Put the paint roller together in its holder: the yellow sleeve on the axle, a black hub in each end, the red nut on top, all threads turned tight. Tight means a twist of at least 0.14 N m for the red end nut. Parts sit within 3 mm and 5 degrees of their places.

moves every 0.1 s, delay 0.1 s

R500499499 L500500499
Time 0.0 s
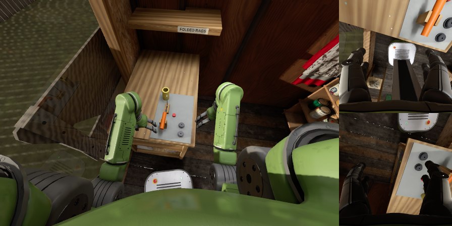C560 R557659326500600500401500490126t518426647i518574647m482574647r482426647e549622254 L463659315500600500599500510126t518574647i518426647m482426647r482574647e450615241

R500502499 L500502499
R500508499e500508500 L500507499e500508500
R500515499e500516500 L500515499e500515500
R500522499e500522499 L500522499e500522499
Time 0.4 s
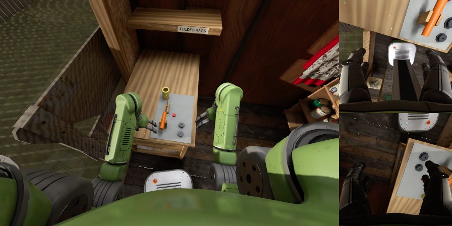C560 R557659326500600500401500490126t518426647i518574647m482574647r482426647e549622254 L463659315500600500599500510126t518574647i518426647m482426647r482574647e450615242

R500527499e500526499 L500527499e500525499
R499527499e500526499 L500526499e500526499
R500524499e500525500 L500524499e500524500
R500521499e500523500 L500522499e500523500
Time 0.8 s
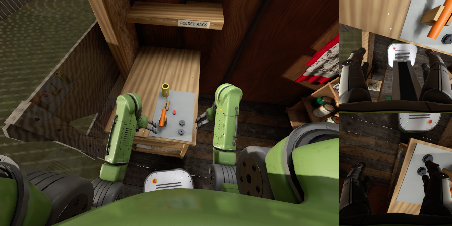C560 R557660326500600500401500490126t518426647i518574647m482574647r482426647e549622254 L463660315500600500599500510126t518574647i518426647m482426647r482574647e450615241

R500521499e500523500 L500522499e500523500
R500521499e500523500 L500522499e500523500
R500522499e500523500 L500522499e500523500
R500520500e500521500 L500520499e500521500
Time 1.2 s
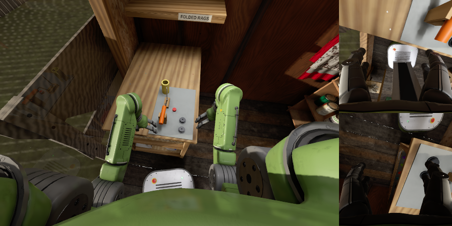C560 R558660326500600500401500490126t518426647i518574647m482574647r482426647e549622254 L463660315500600500599500510126t518574647i518426647m482426647r482574647e450615241

R499514500e500516501 L500513499e501518501
R499506499 L500506499e500509501
hold
L499500499
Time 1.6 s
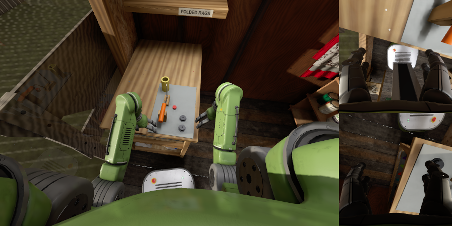C560 R557659326500600500401500490126t518426647i518574647m482574647r482426647e549623254 L463659315500600500599500510126t518574647i518426647m482426647r482574647e450616241

hold
Re501501500 Le500501500
hold
hold
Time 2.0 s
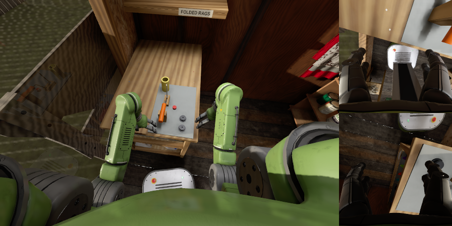C560 R557659326500600500401500490126t518426647i518574647m482574647r482426647e549623254 L463659315500600500599500510126t518574647i518426647m482426647r482574647e450616242

hold
B500497504
B499491510
B498483518
B498475525
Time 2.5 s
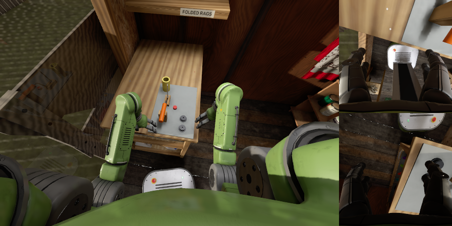C560 R558659326500600500401500490126t518426647i518574647m482574647r482426647e549623254 L463659315500600500599500510126t518574647i518426647m482426647r482574647e451616242

B498468532
B498462539
B497457545
B497451551
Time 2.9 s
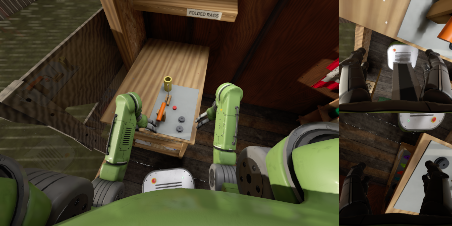C560 R558659326500600500401500490126t518426647i518574647m482574647r482426647e547623253 L463659315500600500599500510126t518574647i518426647m482426647r482574647e448616243

B498446556
B498441561
B498438565
B497434569
